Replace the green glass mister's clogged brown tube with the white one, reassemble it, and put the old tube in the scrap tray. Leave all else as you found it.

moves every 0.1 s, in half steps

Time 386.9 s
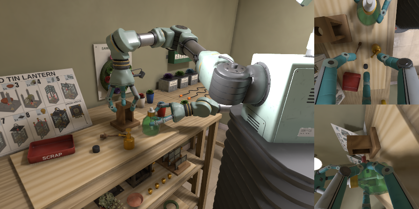C521 R497594448402521498519585451049t500492647i509503647m431539648e625580450 L466570417501600500593499464058t500537647i532481647m468481647e521507460

L391510412502516501500e375496435
L399532418500514500500e384514437
L412558428499512502500e396542447
L435590447499510502500e418562462
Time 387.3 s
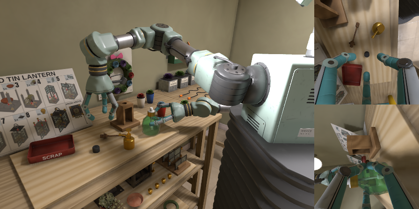C521 R497594448402521498519585451049t500492647i509503647m431539648e625580450 L450574404501600500590499457058t500537647i532481647m468481647e502507449

L457608465e441580480
L480608481
L493592489
L499560494
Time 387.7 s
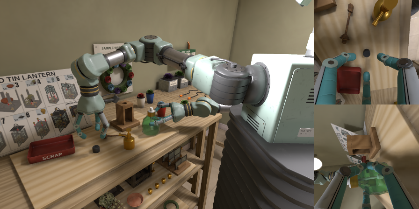C521 R497594448402521498519585451049t500492647i509503647m431539648e625580450 L444591400500600500589499454058t500537647i532481647m468481647e494518447

hold
hold
hold
hold
